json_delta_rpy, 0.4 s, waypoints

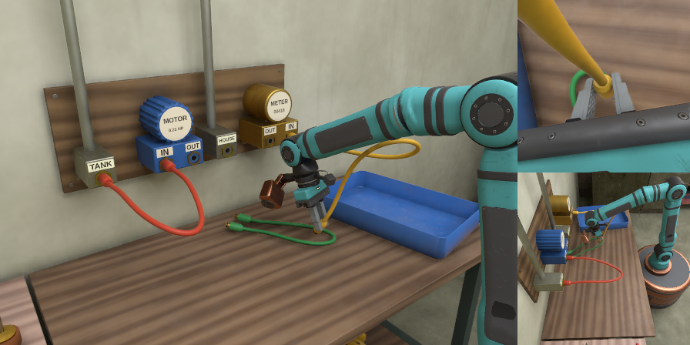R 615 -41 809, -34 -10 -94, -23 97 -2, 23. Camera -101 778 1392, 72 -59 -37, -64 -77 -1

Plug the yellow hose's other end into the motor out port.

{"arm": {"position": {"x": 52.5, "y": 107.9, "z": 63.8}, "rotation": {"roll": 20.1, "pitch": -17.0, "yaw": -11.8}, "grip": 0.00}}
